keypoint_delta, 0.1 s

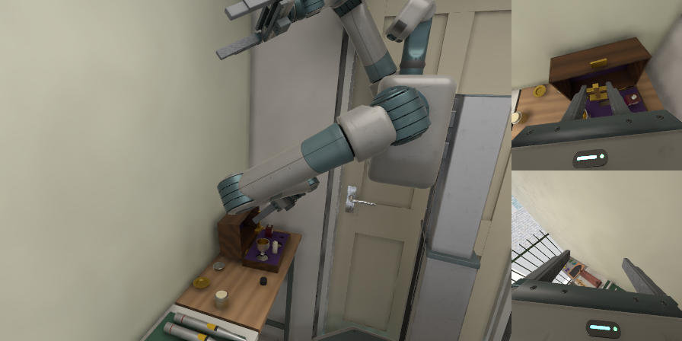R -69 -114 703, -77 42 -47, -25 48 84, 128. L 27 498 1040, -65 71 29, 41 0 91, 46. Camera 661, 1 28 96, 100 -3 0

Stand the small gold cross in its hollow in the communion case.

R500500500 L511550525484499477503500491
